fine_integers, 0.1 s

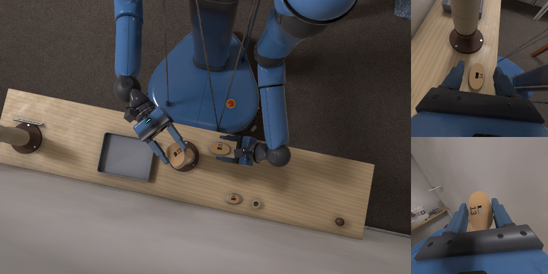R 405 -3 379, 66 75 8, 75 -64 -18, 52. L 346 133 73, 2 -76 -64, -100 -3 0, 63. Base. Camera 432 88 1389, -8 -2 -100, -21 98 0
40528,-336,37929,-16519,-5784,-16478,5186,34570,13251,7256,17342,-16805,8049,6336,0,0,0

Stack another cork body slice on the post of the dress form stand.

38493,896,38177,-16104,-7727,-15831,3091,34575,13251,7255,17343,-16805,8048,6336,-5,9,2
